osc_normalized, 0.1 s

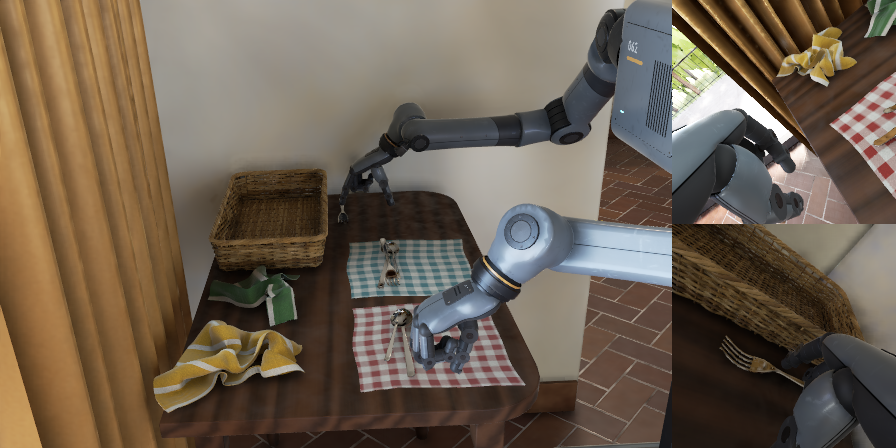R 554 -474 40, 0 0 -100, 96 -27 0, 70, tips 16 -13 122, 29 105 123, 6 43 75, -13 41 66. L 503 300 103, 0 -1 -100, -100 1 0, 10, tips 17 -28 124, 25 -65 124, 6 -44 75, -13 -40 66. Base. Camera 646 1064 648, -1 -92 -40, -100 3 -4

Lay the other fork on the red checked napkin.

[0.002, -0.006, -0.004, 0.000, 0.000, 0.000, -0.47, 0.000, 0.000, 0.000, 0.000, 0.000, 0.000, 0.000, 0.000, 0.000, 0.000, 0.000, 0.000, 0.000, 0.000, 0.000, 0.000, 0.000, 0.000, 0.78, 0.000, 0.000, 0.000, 0.000, 0.000, 0.000, 0.000, 0.000, 0.000, 0.000, 0.000, 0.000, 0.000, 0.000, 0.000]
